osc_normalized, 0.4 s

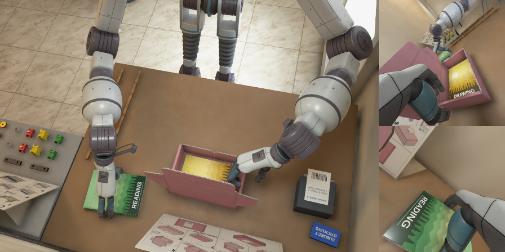R 825 -135 809, 2 -5 -100, 99 11 2, 119, tips 22 -27 144, 30 143 146, 6 144 146. L 691 329 942, 26 0 -96, -34 94 -9, 46, tips 22 -25 153, 30 -91 155, 6 -91 154. Base. Camera 1055 334 2087, -40 -19 -90, -28 96 -8

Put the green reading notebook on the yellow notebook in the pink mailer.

[-0.077, -0.017, 0.081, -0.103, -0.006, -0.118, -1.00, 0.000, 0.000, 0.000, 0.000, 0.000, 0.000, 0.000, 0.000, 0.000, 0.000, 0.000, 0.000, 0.000, 0.000, 0.000, 0.23, 0.000, 0.000, 0.000, 0.000, 0.000, 0.000, 0.000, 0.000, 0.000, 0.000, 0.000, 0.000]
